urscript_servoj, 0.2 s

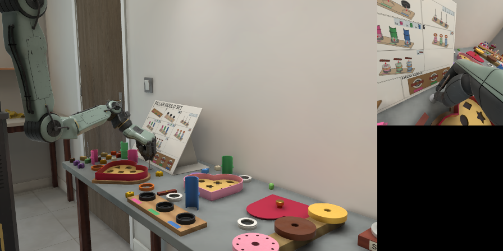R joints -5 1 98 -38 -80 87, 570 -77 857, 26 2 -96, 22 -97 4, 0, tips 19 44 148, 22 65 150, 8 52 86, -13 49 76. Torso joints 745. Base. Camera -575 -1049 1262, 82 55 -17, 55 -83 -1
servoj([-0.0892, 0.0121, 1.7137, -0.6551, -1.3975, 1.5255])
rq_move(255)
set_thumb([0.019, 0.044, 0.148])
set_index([0.022, 0.065, 0.150])
set_middle([0.008, 0.052, 0.086])
set_ring([-0.013, 0.049, 0.076])
set_torso([0.745])
set_base([0.000, 0.000, 0.0000])

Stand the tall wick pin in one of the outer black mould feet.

servoj([-0.0681, 0.0036, 1.7794, -0.6419, -1.4265, 1.4713])
set_thumb([0.020, 0.047, 0.148])
set_index([0.022, 0.063, 0.150])
set_base([0.000, 0.000, -0.0001])
